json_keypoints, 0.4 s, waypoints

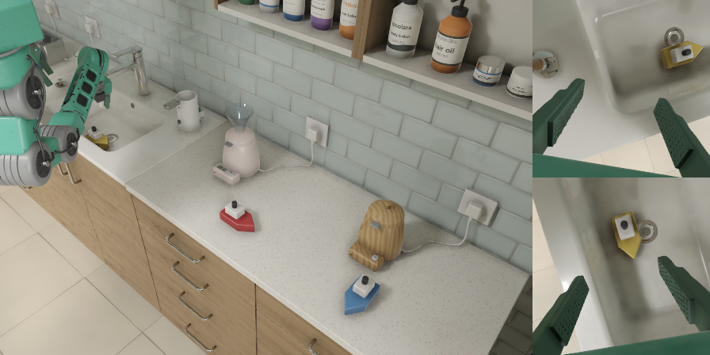R 368 154 929, 2 38 -92, 100 -6 -1, 86. L 364 440 959, 28 -17 -95, -53 -85 0, 86. Base. Camera -302 -1232 1830, 58 49 -65, 65 -76 0
{"right": {"points": [365.7, 108.4, 1039.3, 315.1, 157.7, 928.8, 420.8, 151.0, 928.2]}, "left": {"points": [330.9, 460.2, 1072.7, 336.2, 394.8, 959.2, 391.8, 484.9, 959.2]}, "base": [0.0, 0.0, 0.000]}

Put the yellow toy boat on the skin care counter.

{"right": {"points": [385.8, 159.3, 961.5, 333.4, 207.9, 851.5, 439.4, 206.7, 851.6]}, "left": {"points": [331.3, 460.6, 1072.9, 336.5, 395.0, 959.4, 392.2, 485.2, 959.4]}}
